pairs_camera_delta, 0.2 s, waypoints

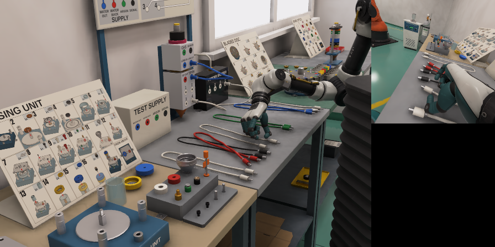R 259 57 1337, 18 98 -10, -69 5 -72, 28, tips 16 17 108, 16 75 108, 6 43 74, -10 40 66, -22 39 60. Base. Camera 548, -4 -94 -34

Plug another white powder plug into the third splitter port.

position x=+0 y=+0 z=+0 grip=-11 thumb thumb_x=+1 thumb_y=+8 thumb_z=-1 index index_x=+1 index_y=-5 index_z=+0 middle middle_x=-1 middle_y=+0 middle_z=+1 ring ring_x=+0 ring_y=+0 ring_z=+0 little little_x=+0 little_y=+0 little_z=+0 | base forward=+0 left=+0 turn_left=+0.0
